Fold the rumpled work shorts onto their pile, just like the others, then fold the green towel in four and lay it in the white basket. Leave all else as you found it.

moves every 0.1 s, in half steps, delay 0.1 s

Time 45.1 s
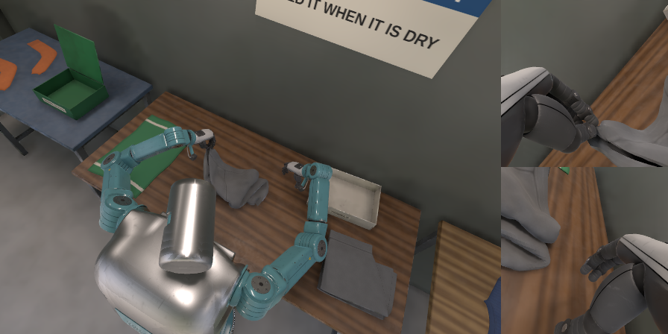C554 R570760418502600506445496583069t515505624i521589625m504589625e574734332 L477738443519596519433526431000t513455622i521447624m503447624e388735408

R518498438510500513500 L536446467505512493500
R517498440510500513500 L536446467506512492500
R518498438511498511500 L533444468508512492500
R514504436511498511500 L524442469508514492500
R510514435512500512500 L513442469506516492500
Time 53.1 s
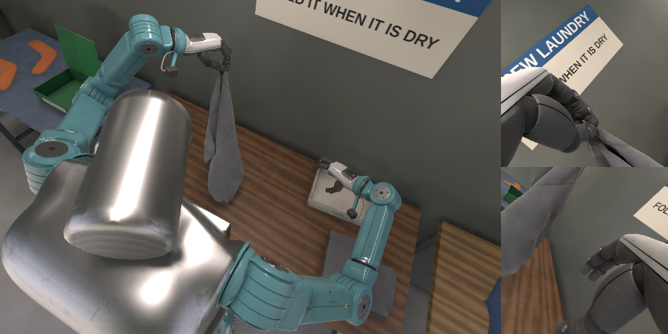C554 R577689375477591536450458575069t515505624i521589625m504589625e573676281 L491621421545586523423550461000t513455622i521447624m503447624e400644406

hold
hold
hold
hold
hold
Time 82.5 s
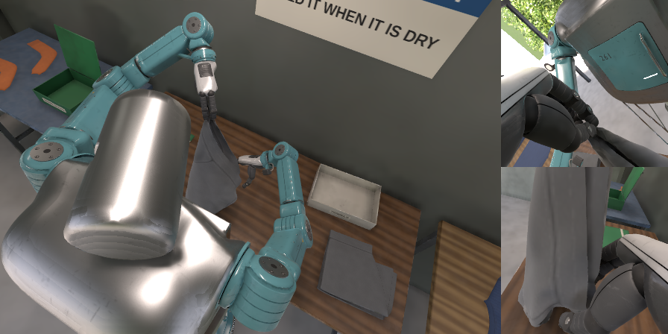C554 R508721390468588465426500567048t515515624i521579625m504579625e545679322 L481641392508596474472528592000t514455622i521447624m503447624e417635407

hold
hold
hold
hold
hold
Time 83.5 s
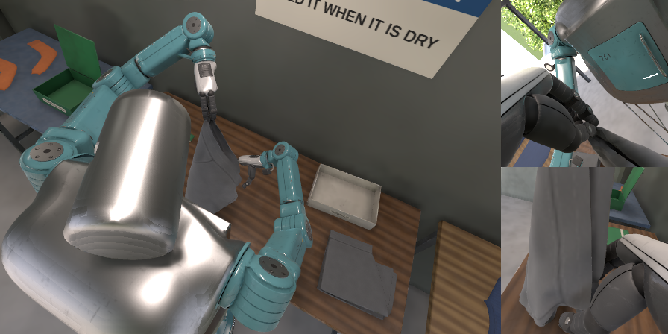C554 R508721390468588465426500567048t515515624i521579625m504579625e545678322 L481641392508596474472528592000t514455622i521447624m503447624e417635407

hold
hold
hold
hold
hold
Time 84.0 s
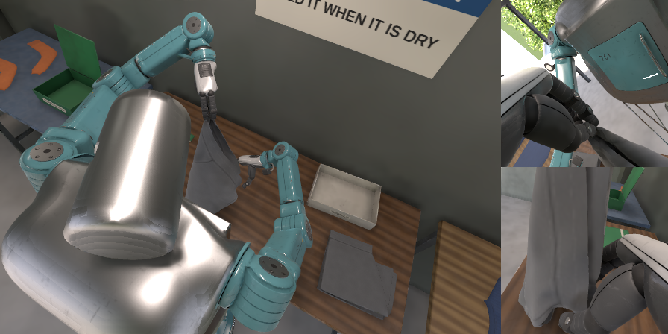C554 R508721390468588465426500567048t515515624i521579625m504579625e545678322 L481641392508596474472528592000t514455622i521447624m503447624e417635407

hold
hold
hold
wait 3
Rt500503500i500497500m500497500
Rt500506500m500499500
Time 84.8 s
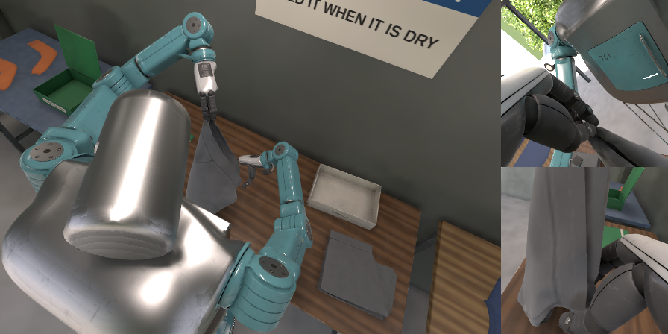C554 R508721390468588465426500567048t515515624i521579625m504579625e545678322 L481641392508596474472528592000t514455622i521447624m503447624e417635407

Rt501518497i500489498m500495499
Rt500503500i500497500m500499500
Rt501512498i500491499m500494499
Rt499494502i500502501m500499501
Rt500501500i500499500
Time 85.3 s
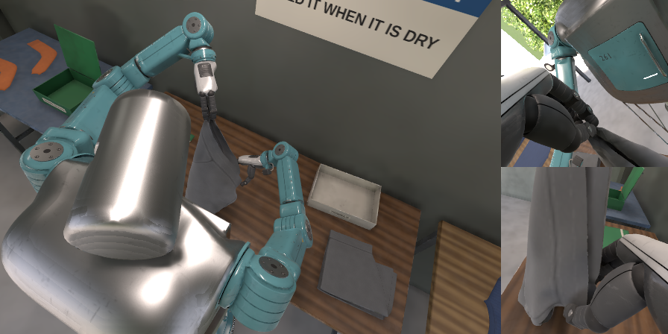C554 R508721390468588465426500567032t516526623i521571625m504575625e545678322 L481641392508596474472528592000t514455622i521447624m503447624e417635407

Rt501512497i500492498m500496499
Rt500499500i500499500m500496500
Rt500509498i500495499m500496499
Rt499495502i500502502m500500501
Ri500502501
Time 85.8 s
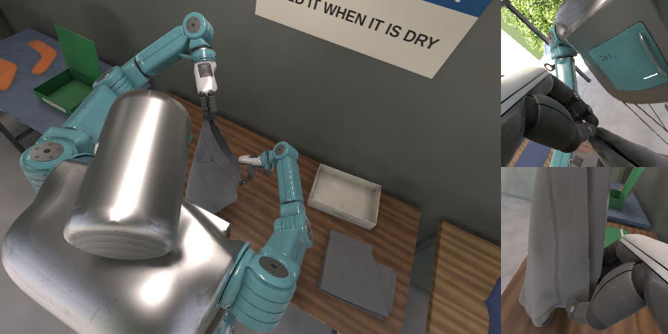C554 R508721390468588465426500567023t516530623i521567624m504570625e545678322 L481641392508596474472528592000t514455622i521447624m503447624e417635407

Rt501511497i500492498m500495499
Rt503527489i499481493m500488496
Rt504533486i499478492m500487496
Rt503524488i499484493m500489496
Rt503522489i499484494m500492498
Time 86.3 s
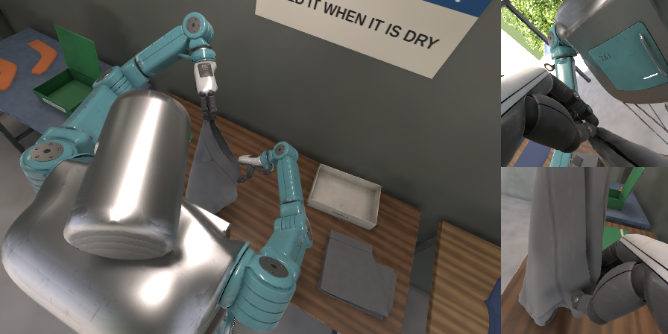C554 R508721390468588465426500567001t516544620i521558622m504561622e545678322 L481641392508596474472528592000t514455622i521447624m503447624e417635407

Rt503523488i500482493m500492498
Ri500481492
Rt503525487i500479491m501491497
Rt503526486m501490496
Rt504526486i501478491
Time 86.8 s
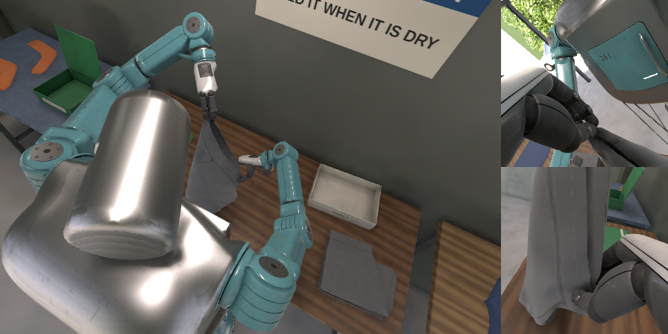C554 R508721390468588465426500567000t515544620i517558623m504559623e545678322 L481641392508596474472528592000t514455622i521447624m503447624e417635407

Rm500490496
Rt505527485i502478490
Rt503528485i498477490m500489496
Ri497478489
Rt503529484i497477489
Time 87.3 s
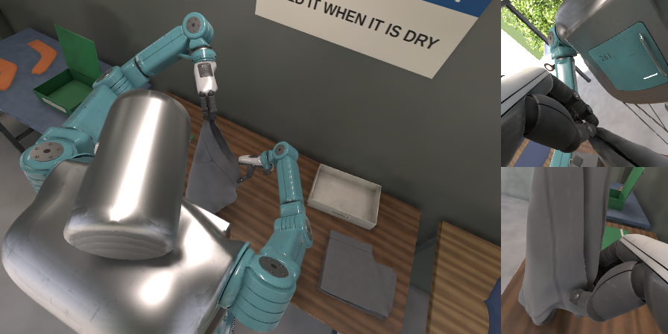C554 R508721390468588465426500567000t517543621i522557625m504558624e545678322 L481641392508596474472528592000t514455622i521447624m503447624e417635407

Rt503530484m501488495
Ri499476488
Rt504530483
Ri499475488m500488494
hold
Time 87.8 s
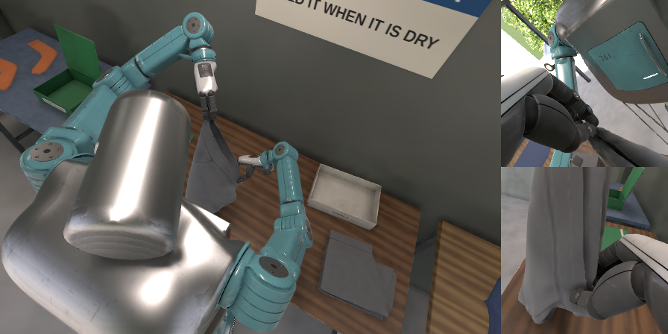C554 R508721390468588465426500567000t518544622i523557625m505558625e545678322 L481641392508596474472528592000t514455622i521447624m503447624e417635407

Rt503531483
hold
Rm501487494
Rt503531482i498474487
hold
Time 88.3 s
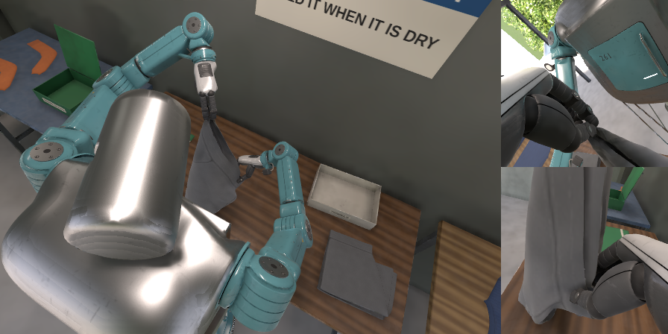C554 R508721390468588465426500567000t517544622i521558625m505558625e545678322 L481641392508596474472528592000t514455622i521447624m503447624e417635407

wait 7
R505496498501504498500 L497498503500496500500
R509492493503506497500 L493496506500490500500
R515490491504508495500 L493496506500486500500
R515488491504510495500 L493496506501486498500
R516486494504510495500 L491496507501484498500
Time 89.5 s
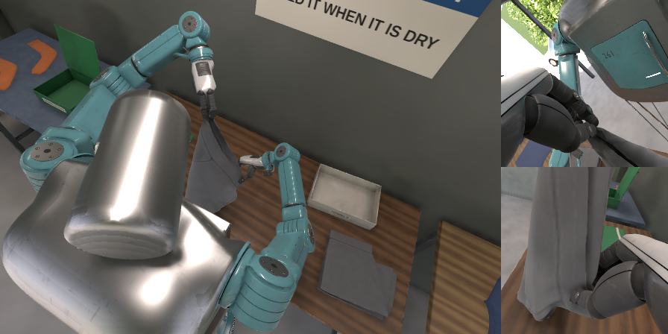C554 R510720389469590468428500570000t517544622i521558625m505558625e547680319 L480640393510596474467528590000t514455622i521447624m503447624e414636407

R517486492504510495500 L490496509498482499500e467500501
R517484490505510493500 L490496509498480499500e465500500
R518484488505512493500e524502473 L490496509501480498500e465500500
R518482488505512493500 L490498509501480498500e464504498
R520480489505512493500 L490498509499478497500e462506497
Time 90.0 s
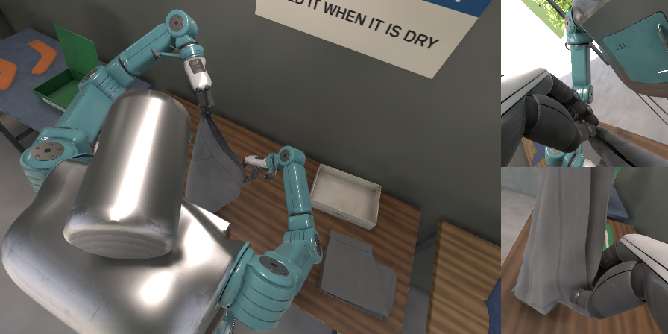C554 R514716388471592475435500576000t517544622i521558625m505558625e552682313 L478640395515596476453528583000t514455622i521447624m503447624e406636408

R520478489506512492500 L488498508498476499500e460504496
R520478489506514492500 L487498510498476499500
R521476487508514492500 L489498511501476498500
R521474487508514492500 L489500511501474498500
R521474487508516492500 L490500509499474497500
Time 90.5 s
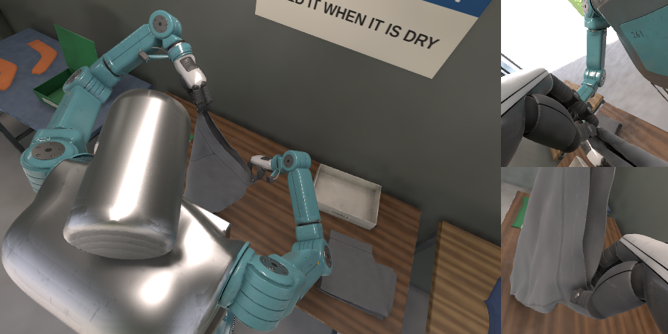C554 R520710385475595484445500584000t517544622i521558625m505558625e557682306 L475640398521596479437529572000t513455622i521447624m503447624e396637406

R521474487506516492500 L487500510499474497500
R523470488507516490500 L487500510501472498500
R523470486508516491500 L489502511500470500500
R522470485508516491500 L491504511499470497500
R521468487508516491500 L492504509499472497500
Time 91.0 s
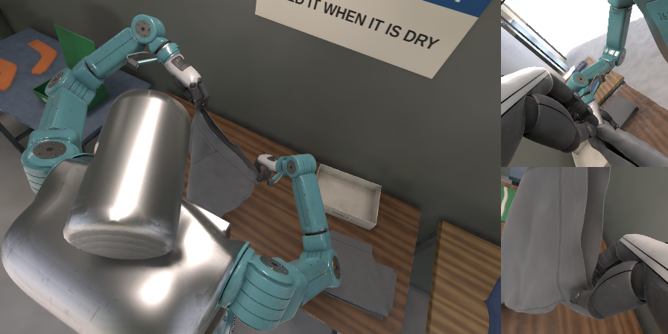C554 R526703382481598494458498591000t517544622i521558625m505558625e562682299 L473640401526595485421530553000t513455622i521448624m503447624e386638404

R521466487507518490500 L490504509499472497500
R521466487507518490500 L491504511501470498500
R521466487508518491500 L492504509501468498500
R518464488508518491500 L492506508499470497500
R518464488508518491500 L492506508499470497500e460488481
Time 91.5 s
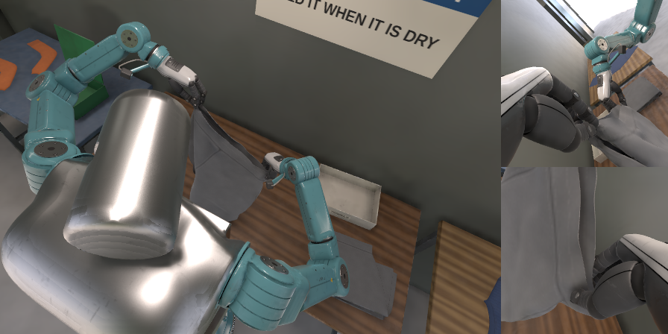C554 R532694379490599503472494596000t516544622i521558625m505558626e565680294 L471642404531595493410532530000t513455622i521448624m503446624e375638399

R517464490508516491500 L494506508499470497500
R517464490507516490500 L494506508499470497500
R517462490507518490500 L497508507501470498500
R515462489508518491500 L497510507501470498500
R515462489509518489500 L497508507501470498500
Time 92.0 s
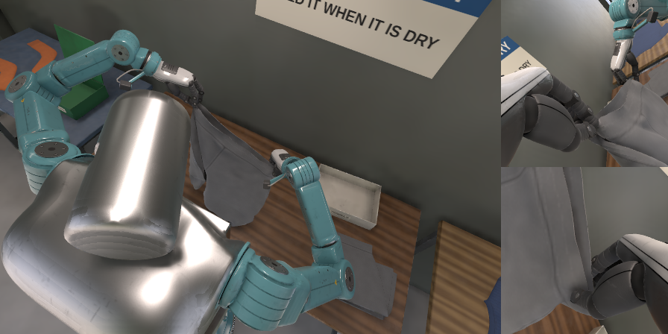C554 R537685377500599511487489598000t516544622i521557625m505558626e568679293 L469644406534594501406534505000t513455622i521450624m503446624e367636395

R513464490507518490500 L498508506498470499500
R512464492507516490500t504531482 L499508506498470499500
R512464492508516491500m499486493 L499510506501472498500
R512464492508516491500 L499510506501472498500
R510466491506516492500 L500510504500472500500
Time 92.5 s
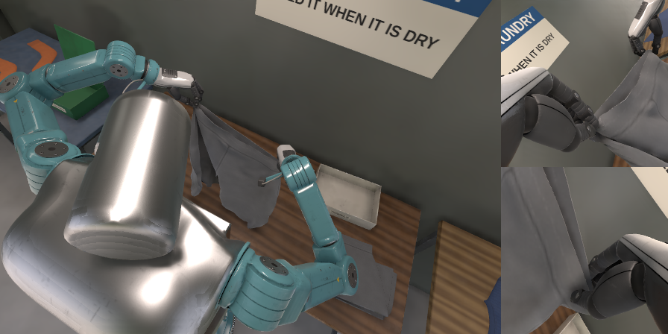C554 R540675375511598518501481598000t516544622i521557625m505558626e569676295 L469646408534594510409535480000t513455622i521450623m503446624e363635393

R509466493506514492500 L500508504500474500500
R509468495506514492500t504531482 L502508505501474498500
R507468494506514492500 L502510505501474498500
R507470494506514492500i498473487 L503510503500476500500
R506470496506514492500 L503508503500476500500
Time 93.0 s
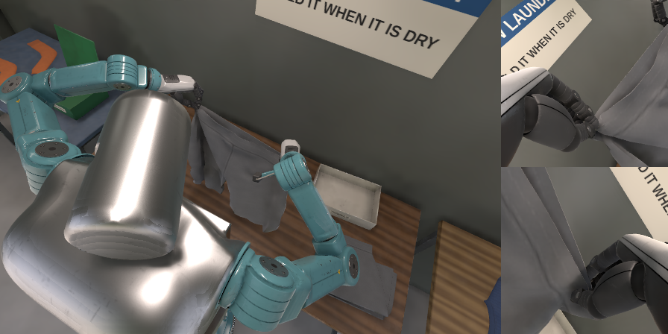C554 R543666373521595522512475596000t516545622i521558625m503556625e570673300 L470649410532593517417537459000t513454622i521450623m503445625e365636393

R506472496506514492500m502488494 L503508503500478500500
R504472495505512493500 L503508503500478500500m502513493
R504474495507510494500 L501508503500480500500
R503476497505510493500 L501508503500482500500
R503478497504510495500e513468514 L501508503499482502500
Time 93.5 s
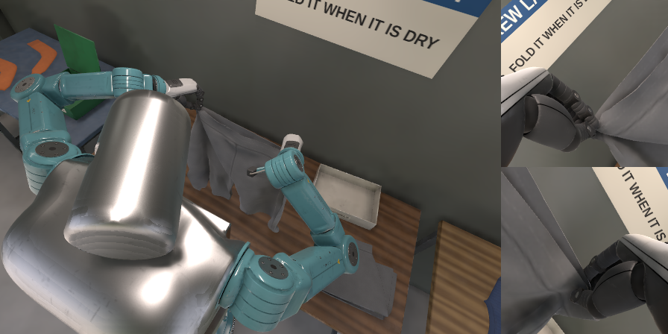C554 R544659372530592525521469593000t517545622i522558626m504556625e569670306 L471651410530593523427537443000t513454622i521450623m505445625e370638396

R503478499504510495500m500488494e529448508 L503508503499482502500
R503480499502508494500e537436505 L503506503502484501500
R503482497502506494500e534436502 L504506502502486501500
R503490497501504498500e523458497 Lt507471483
Rt504531482
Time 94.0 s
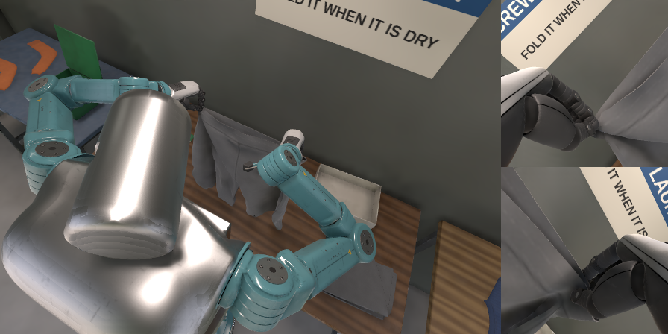C554 R545653372536590525527464589000t517545622i522558626m503555624e575658309 L472653411527593527436538434000t513453621i521451623m506444626e375640399

hold
hold
hold
hold
hold
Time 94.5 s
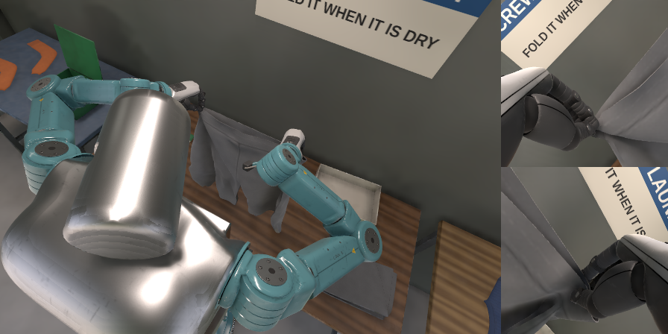C554 R545653372536590525527464589000t517545622i522558626m503555624e576656309 L472653411526593527436538433000t513453621i521451623m506443626e376640399

hold
hold
hold
hold
hold
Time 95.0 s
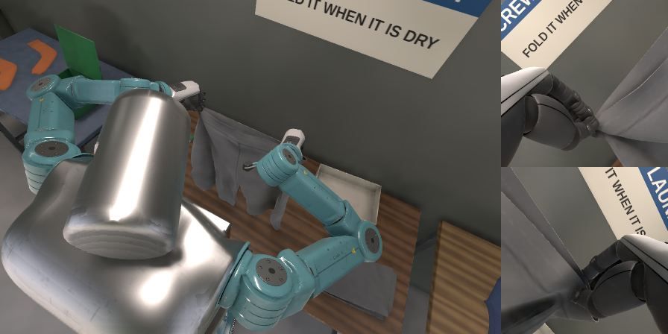C554 R545653372536590525527464589000t517545622i522558626m503555624e576656309 L472653411526593527436538433000t513453621i521451623m506443626e376640399

hold
B498500500
B492502500
B483504500
B473505500
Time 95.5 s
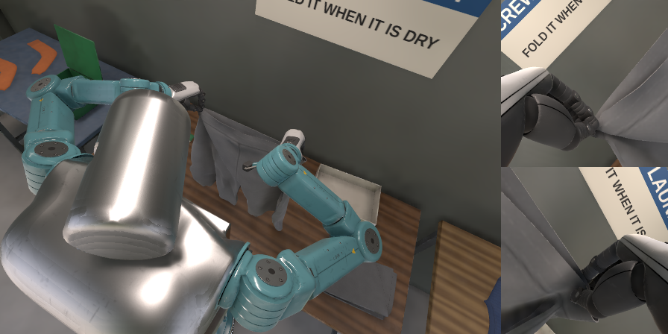C554 R544653371536590525528465589000t517545622i522558626m503555624e574656306 L471653410526593527436538433000t513453621i521451623m506443626e374640397

B463507500
B455509500
B448511500
B442512499
B438513499
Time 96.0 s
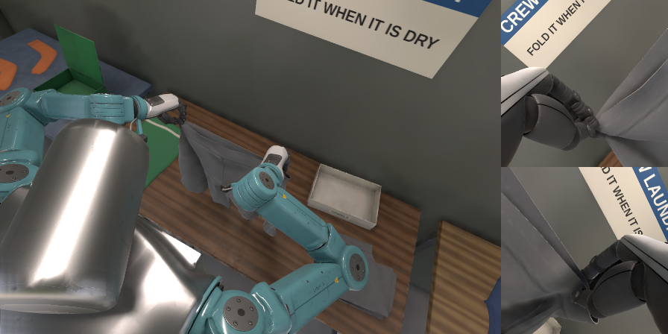C554 R531653354536590525527464589000t517545622i522558626m503555624e562656291 L458653394526593527436538433000t513453621i521451623m506443626e361640382

B436513500
B435513500
B435513500
B438513500
B442512500
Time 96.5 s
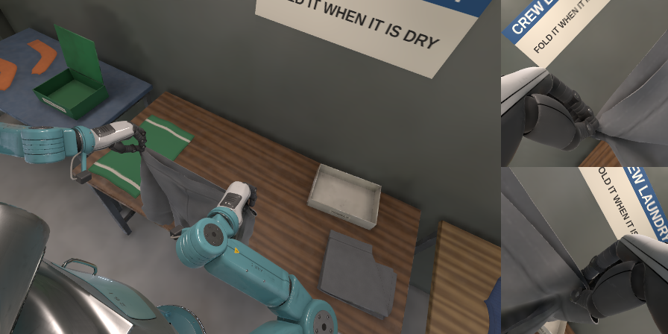C554 R508653326536590525528464589000t517545622i522558626m503555624e539656263 L435653366526593527436538433000t513453621i521451623m506443626e338640354

B447511499
R504502502500500500500 B453509499
B460508500
B469506500
R505500504 B479504500
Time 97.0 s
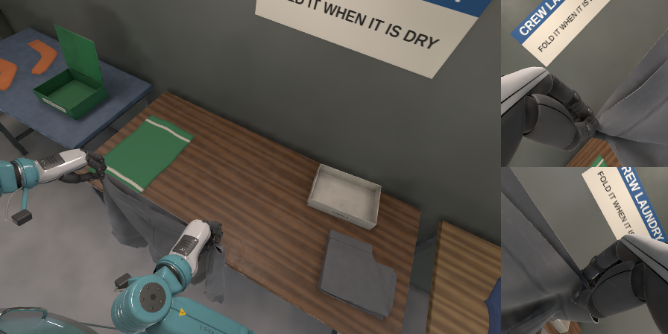C554 R488653302537590525528464589000t517545622i522558626m503555624e518656238 L415653342526592527436538433000t513453621i521451623m506443626e318640330

B489502500
hold
hold
hold
hold
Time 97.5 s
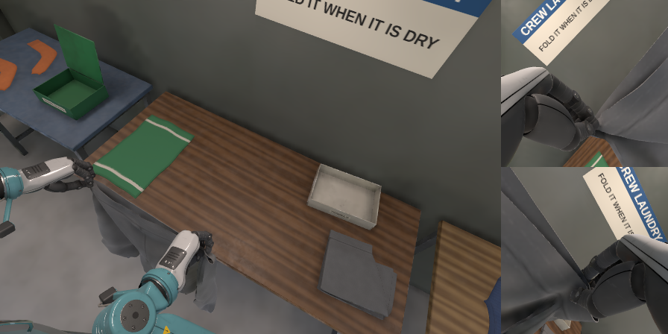C554 R486653300537590525528464589000t517545622i522558626m503555624e517656236 L413653339526593527436538433000t513453621i521451623m506443626e316640328

hold
hold
hold
hold
R501502503 L501502503500500500500
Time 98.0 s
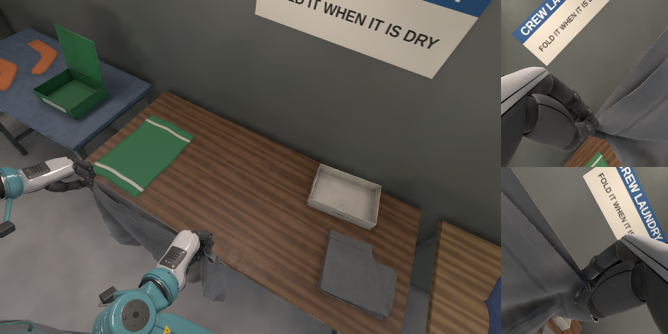C554 R486653300537590525528464589000t517545622i522558626m503555624e517656236 L413653339526593527436538433000t513453621i521451623m506443626e316640328

R506518511497500501500 L506516511497500501500
R514536523495502502500 L512534523496500505500
R519544532492502503500 L515546530494500508500
R520546535492502503500 L516548533494500508500
R519546532492502503500 L516546533494500508500
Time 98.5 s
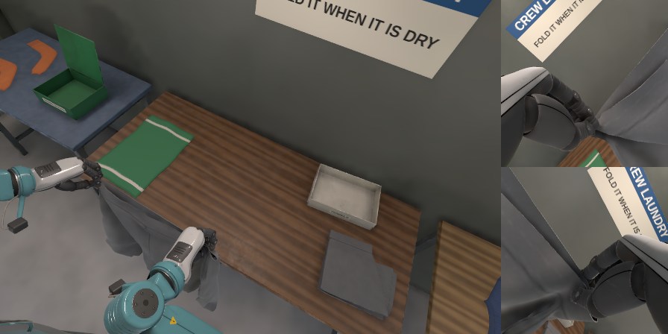C554 R488659304536591522529467590000t517545622i522558626m503555624e516658235 L415658343525594525435535432000t513453621i521451623m506443626e318643328

R517546531494502504500 L515546532495500507500
R517544531494502504500 L515546532495498507500
R519546532494502504500 L516548533493498506500
R519546532492502503500 L516548533492500508500
R519546532492500503500 L516546533495500507500
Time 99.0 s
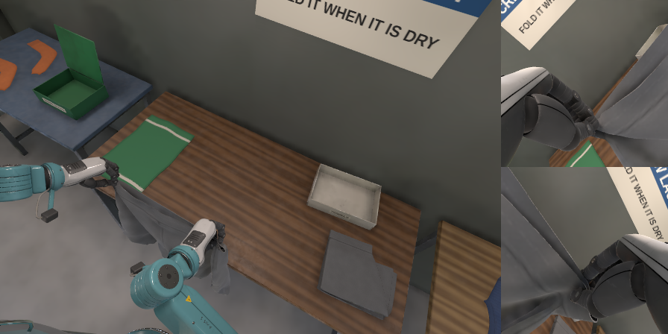C554 R493672313533593514532475591000t517545622i522558626m503555624e514662234 L420671352519596519434527430000t513453621i521451623m506443626e323649329

R517546531494500504500 L515546532495500507500
R516544529494502504500 L513544530495500507500
R512528518 L507530518
hold
R502502501 L497502501499500502500
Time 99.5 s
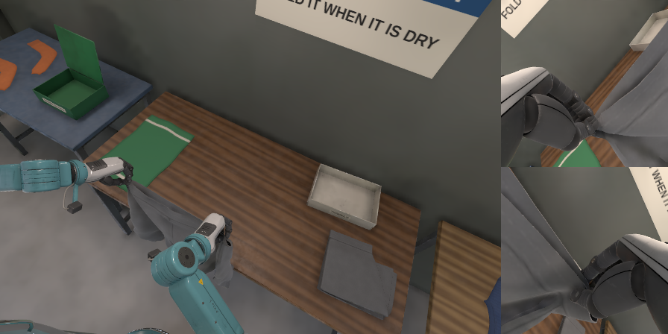C554 R496681319531595509534480592000t517545622i522558626m503555624e512664236 L423680358515598515433521429000t513452621i521451623m506443626e327651329

L497500501
hold
hold
hold
R500504500 L497506501
